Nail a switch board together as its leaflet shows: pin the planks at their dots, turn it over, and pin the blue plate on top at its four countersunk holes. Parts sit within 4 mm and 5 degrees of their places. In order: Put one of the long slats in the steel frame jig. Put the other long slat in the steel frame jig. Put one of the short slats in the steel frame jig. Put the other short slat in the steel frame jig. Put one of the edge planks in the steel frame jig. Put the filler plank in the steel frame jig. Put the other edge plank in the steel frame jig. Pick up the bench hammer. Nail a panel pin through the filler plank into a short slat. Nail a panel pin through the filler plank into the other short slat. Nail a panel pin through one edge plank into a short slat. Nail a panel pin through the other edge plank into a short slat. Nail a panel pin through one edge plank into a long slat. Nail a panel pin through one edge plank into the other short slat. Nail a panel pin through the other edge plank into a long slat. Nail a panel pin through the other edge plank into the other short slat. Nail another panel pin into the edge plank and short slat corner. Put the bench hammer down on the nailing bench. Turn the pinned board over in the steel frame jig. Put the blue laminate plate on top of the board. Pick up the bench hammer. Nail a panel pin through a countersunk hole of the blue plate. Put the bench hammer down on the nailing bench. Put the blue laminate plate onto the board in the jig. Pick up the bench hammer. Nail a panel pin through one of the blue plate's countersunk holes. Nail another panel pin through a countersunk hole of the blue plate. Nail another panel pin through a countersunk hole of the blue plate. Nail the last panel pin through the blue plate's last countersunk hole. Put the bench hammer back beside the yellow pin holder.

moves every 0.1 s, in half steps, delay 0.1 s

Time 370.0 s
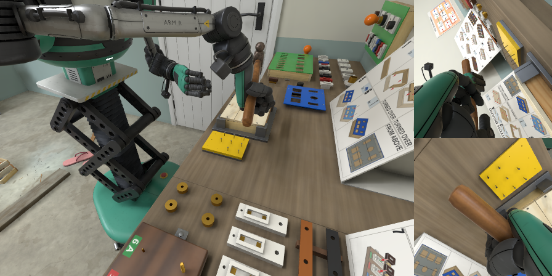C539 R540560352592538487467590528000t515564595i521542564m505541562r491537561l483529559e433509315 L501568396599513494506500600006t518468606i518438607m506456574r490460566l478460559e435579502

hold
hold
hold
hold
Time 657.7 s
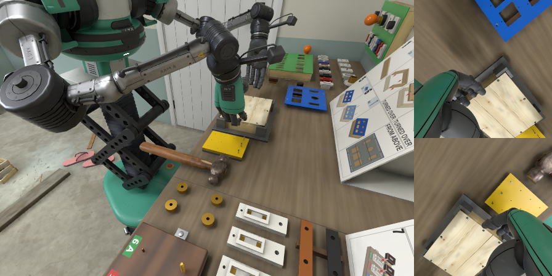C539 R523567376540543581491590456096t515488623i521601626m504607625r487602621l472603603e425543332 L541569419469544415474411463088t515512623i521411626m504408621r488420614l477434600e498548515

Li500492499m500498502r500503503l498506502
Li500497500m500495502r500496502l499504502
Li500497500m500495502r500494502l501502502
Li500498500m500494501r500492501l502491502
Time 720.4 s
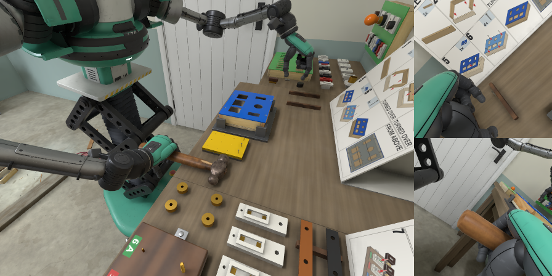C539 R466608361519589541538455581027t515488623i519531603m505530593r491529593l481532593e385527306 L577571426500600501416499554026t515482624i515425625m506456574r490459566l479461560e506541505

Ri500499495m500498492r500496490l503496493
Ri500499496m500501495r500499493l503498494
Ri500499496m500501496r500500495l503500495
Ri500499495m500502496r500501495l504500496
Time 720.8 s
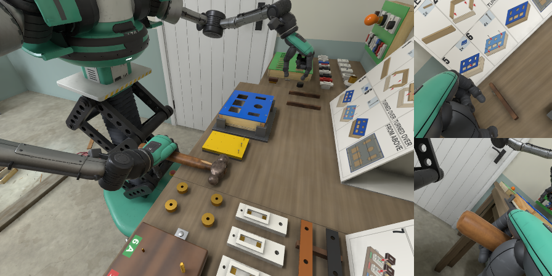C539 R466608361519589541538455581026t515488623i519530597m505527582r492524581l482526584e385527306 L577571426500600501416499554026t515482624i515425625m506456574r490459566l479461560e506541505

Rt499500500m500502496r500501496l504501496
Ri500500496m500502496r499501496l503501496
Ri500500496m500502496r499502496
Ri500500496m500502496r499502496l503501498
hold
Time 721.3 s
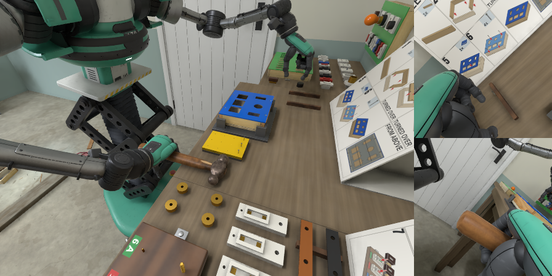C539 R466608361519589541538455581027t514488623i519529590m505531575r492526574l483527578e386527306 L577571426500600501416499554026t515482624i515425625m506456574r490459566l479461560e506541505

hold
Rt501500500i500501496m500502496r499502496l501500496
Rt502500500
Ri500501496r499502496
Ri500501496r499502496l502501499
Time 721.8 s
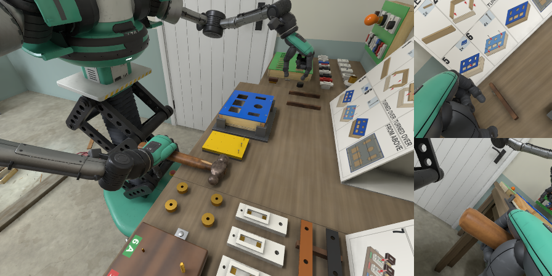C539 R466608361519589541538455581028t516488623i519530584m505533571r491528569l482527574e386527306 L577571426500600501416499554026t515482624i515425625m506456574r490459566l479461560e506541505

R500498500t499500500i500501496r500502496
Ri500501496m500501499r500503496
Rt498500500i500501496
Rt498500499i500501496r499503497l502500500
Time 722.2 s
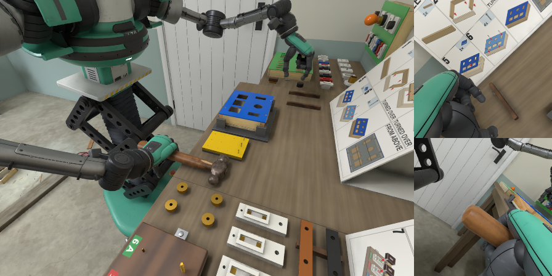C539 R466608361519589541538455581030t515488623i519531579m505534570r491531565l482527573e386527306 L577571426500600501416499554026t515482624i515425625m506456574r490459566l479461560e506541505

Rt499500499i500502496r498502496
Rt501502500i500502496r498502496
Rt505509503i500502497r498502495
Rt503510504i501502497r499502495
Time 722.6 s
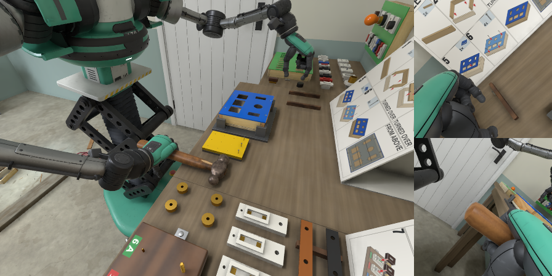C539 R466608361520589541538455581030t515489623i519534574m505534569r490533563l482527573e386527306 L577571426500600501416499554026t515482624i515425625m506456574r490459566l479461560e506541505

hold
Rt498509500i500502496m500503497r501503497l502501496
Rt493507499i500502497r502504498
Rt487505498i500502497m500503497r502504498
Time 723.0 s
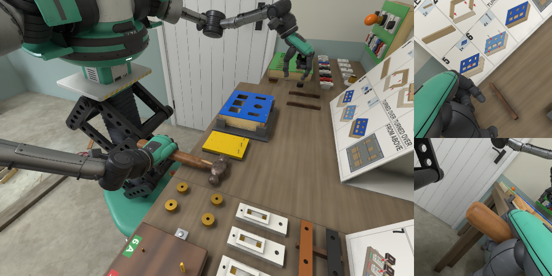C539 R466608361520589541538455581020t516501626i520536570m505536568r490534562l482528571e385527306 L577571426500600501416499554026t515482624i515425625m506456574r490459566l479461560e506541505

Rt488500498i500503497m500503497r502503497l501500499
Rt498498499i500503497r500502496
Rt514497500i501503497m500503498r498502494
Rt512503500i501503497m500503497r496501494
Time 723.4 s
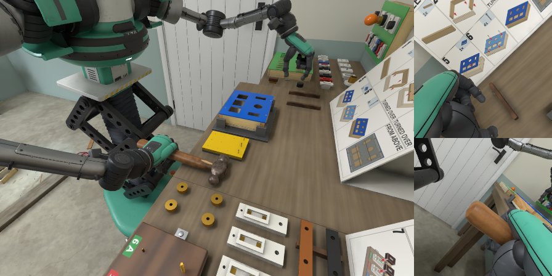C539 R466608361520589541538455581022t506502624i520540566m505539565r492536562l483528570e386527306 L577571426500600501416499554026t515482624i515425625m506456574r490459566l479461560e506541505

hold
Rt503504500m500500499r499503497
hold
Rt502500500i500502498r501503497
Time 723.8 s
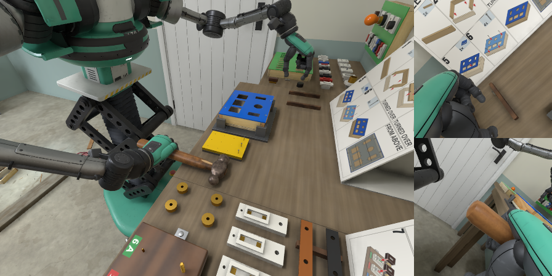C539 R466608361520589541538455581020t518506624i521541564m505540564r490535561l482528570e386527306 L577571426500600501416499554026t515482624i515425625m506456574r490459566l479461560e506541505

Ri500502497r501503496
Ri500503497r501502495
Rm501501498r500502494 Li500499500
Ri500502497r499501493 Lt500503501i500495501
Lt500512502i499485502
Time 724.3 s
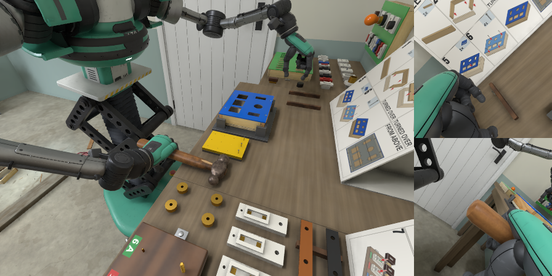C539 R466608361520589541537455581021t519505624i521543563m506540564r491536561l482528570e386527306 L577571426500600501416499554027t515482624i515424625m506456574r490459566l479461560e506541505

Lt500522500i500477500
Lt500525498i500477497
Lt501519497i501485497
hold
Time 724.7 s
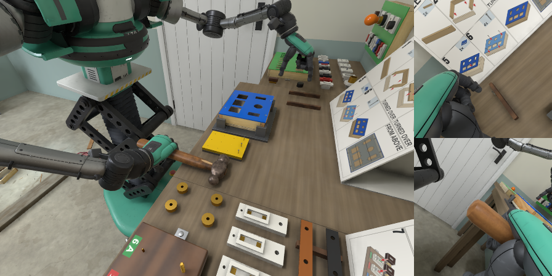C539 R466608361520589541537455581021t519505624i520542563m506540564r491535561l482528570e386527306 L577571426500600501416499554064t515506624i515399625m506456574r490459566l479461560e506541505

Lt500503499
hold
R500496500 Lt500493501i500502501
R499472502 L503500499t500487502i500508502
R499442502 L505504498t500486500i500511501
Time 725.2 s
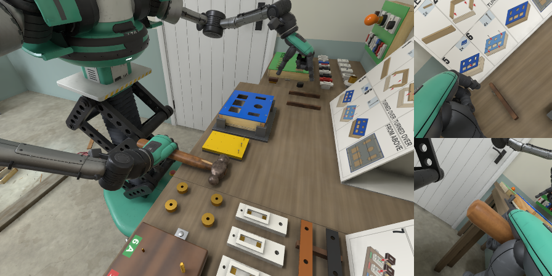C539 R466608361520589541537455581020t519506624i520542563m506540564r491535561l482528570e385527306 L577571426500600501416499554070t515510623i515395624m506456574r490459566l479461560e506541505

R501410503i500500501m499500500r499503498 L508504497t500487495i500512501
R503390503i500499501m498501500r499503498l501501499 L507506499t500489489i500511494
R511386505493494490500i500499502r498503498l501501498 L510506498t501489484i500512487
R524400504485488485500m498502499r498502496 L511510496500502500500t501491487i501512483
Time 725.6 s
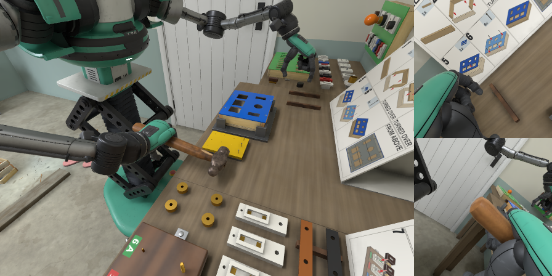C539 R466593362518589542539455580020t519506624i521542564m505540565r491535563l482528570e380520306 L578572425500600501416499554043t515492620i515411625m506456574r490459566l479461560e506541503

R539432502478480480500i500500499m499503496r497501494l501501498 L513510495t501489492i501510488
R546464498475476478500i501501498m500502495r498500491l501501498 L516512494t501490497i501510494
R551482498473476477500i501502496m501502494 L518512495t500497499i500500498
R550484500471476476500e550512491 L518512493t499498499i500503499m500500499r500500499l500500499
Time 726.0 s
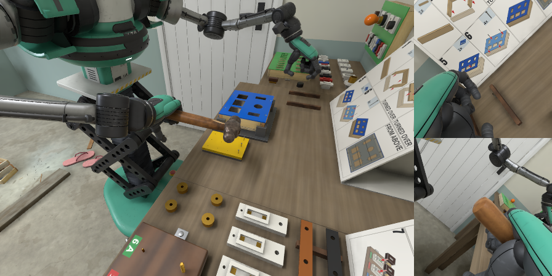C539 R473579362522592534525461589020t519505624i521541564m504540566r490534564l481529568e382519305 L581574425499600501416499555023t517479607i516426608m506456574r490459566l479461560e507542501

R548484499471476476500t499501500i499500500m501501498r501502496l502501499 L518512495500502500500t499500500i501504500m500500499r500501500l501500500
R546484500471476476500t498503499m501502498r502503496 L518512493t500499500i500504501m500501500
R546484500471476476500t497504499i498501500m502503497r502502495l501501498 L518514493t501498501i500503501m500500501r500500501
R548484499471476476500t498504499r501501493 L520514494t501498499i500502499m500500499r500499500
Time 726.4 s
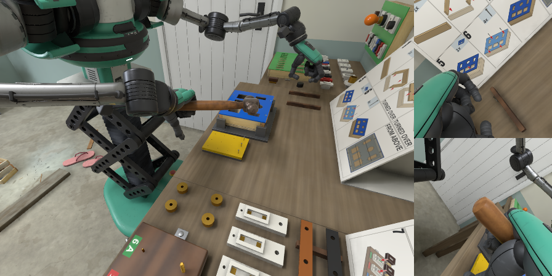C539 R483576361529593521505477597019t518507624i521541564m506539566r491534565l482529567e393522304 L585577423499600501417499556019t516477606i517430607m506457574r490460566l479461559e508542497

R548484499472476475500t500502499i499502498m500502495r499500491 L518514493499502497500t500499500i500501500m500499500
R546484498474476475500i501502497m499502494r498500491 L520512494i500502499
R546484498474474475500 L518514495t500496499i501505499m500500498r500500498l500500498
R546484498473474477500 L518512495t500499500i500501500m500500501r500501500l499500500
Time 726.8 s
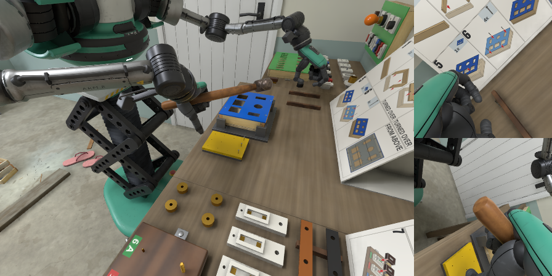C539 R493574361538592509486496599015t517510622i519542564m506540565r492533564l481530566e404524304 L589580422500600501417499556017t517476606i517431607m506456574r490459566l479461560e509542494

R546486500473476477500 L518514495i500499501m500500501r500500501
R548484499475476478500e543490506 L518514493500502500500l500500501
R546484498475476476500 L516514494
R546484498475476476500 L516514494
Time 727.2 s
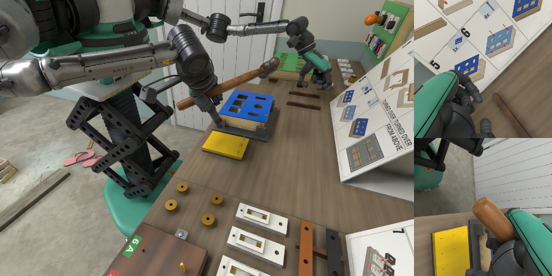C539 R503572360549587500469517594016t517510622i520543564m506539565r491533564l481530566e415523305 L593583420500600501418499557015t517474606i517432608m506456574r490460566l478461559e510542489

R544486500475476476500 L513514495
R546486498475476478500 L513514495
R546486498477476479500 L510514498
R546486498477476479500t503501500i500498500m499502499r499503497 L507514499
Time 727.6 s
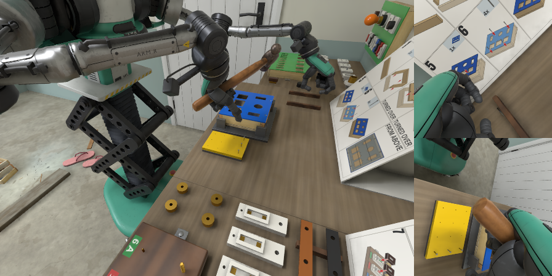C539 R513569359560579494458539582016t517510622i520543564m506539565r491533563l481530566e423522307 L596586419500600501418499557015t517474606i517432608m506456574r490459566l479461560e511542485

R546486498477476477500t505501499i501498500m499503498 L505514498
R545486498477476477500t507501499i501497499m499504498 L503514499500502500500
R545486498477476479500t505500499m499503497r499502495 L502514501
R545486498478474480500t501500500i500500498m500503496r499501493e522486510 L500512500
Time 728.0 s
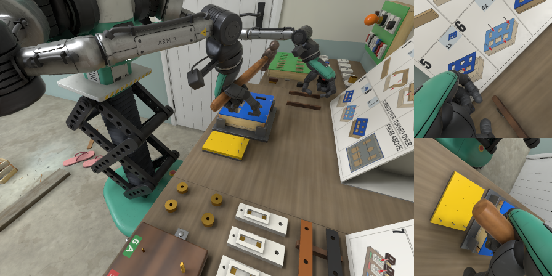C539 R524567358572569491451559565014t522511621i521541564m505540566r491534565l481531567e431521310 L598589419499600501418499557015t517474606i517432608m506456574r490459566l479461560e511542483

R545488498478474480500t496500500i499502498m500502495r499501492 L498510499
R545486496478476480500 L498510499
R543488497480478480500i500502500m500501498r500502496 L498508499
R538488497483480484500i500503501m501502498r500502496 L500506500
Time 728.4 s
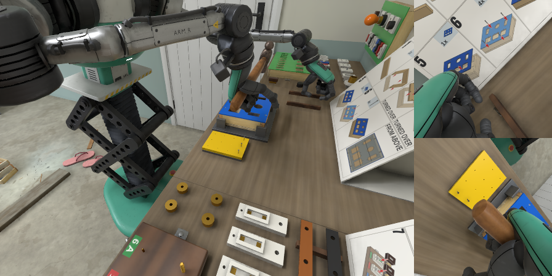C539 R534564358581558493450575543014t521511621i521541563m505539565r490533564l481531566e437518313 L598592419499600501418499558015t517474606i517432608m506456574r490459566l479461560e510543482

R529490498489484486500i500503500m501503497r501502495 L499504502
R520492500493490490500t501500500 L497504501
R509494500498494495500i500501498m500502496r500501493 L497502501
Rt502500500i500499498m500502495r499501492
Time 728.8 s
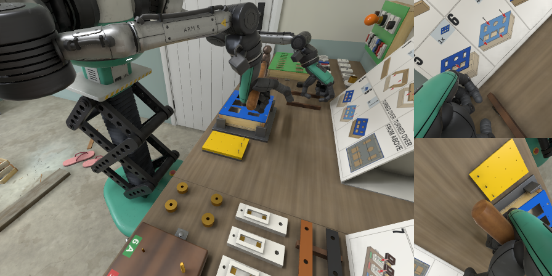C539 R541562357587550496453584527016t520510621i521544564m506540565r491534564l481531566e440518315 L598594419499600501418499558015t517474606i517432608m506456574r490459566l479461560e510544482

R498496499507500499500i500497497m499502495r498500491
R497496501 L500498500
R497496501509500500500
R497496501508500501500t499501500i500501501m500502499r500504498
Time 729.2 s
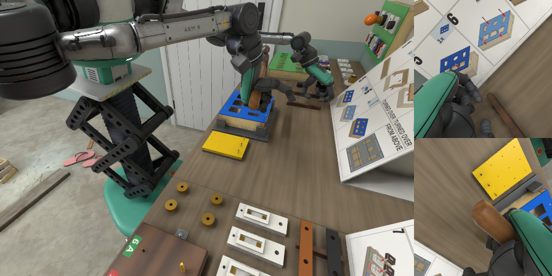C539 R541562357587549496454585526015t522510621i521542563m505539564r490533562l481530566e440518315 L598594419499600501418499558015t517474606i517432608m506456574r490459566l479461560e510544482

R497498501508500501500t498501500m501503499r501504499
Rt497501500i500502502m501504499r501505500
Rr501503498
Ri500500499m500503497r500502495
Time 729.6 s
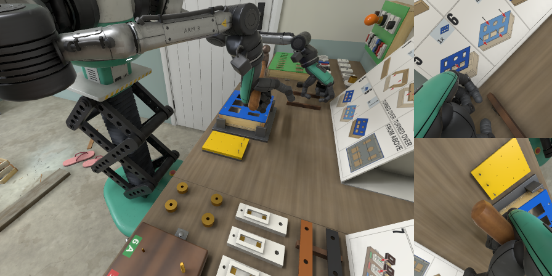C539 R541562357587549497454584527016t520510621i521543565m506540566r491535564l481531567e440518315 L598594418499600501418499558015t517474606i517432608m506456574r490459566l479461560e510544482

Rt501500500i500499498m500502496r499501492
L497498501
hold
Rt501500500i500499499m499500498r499502495
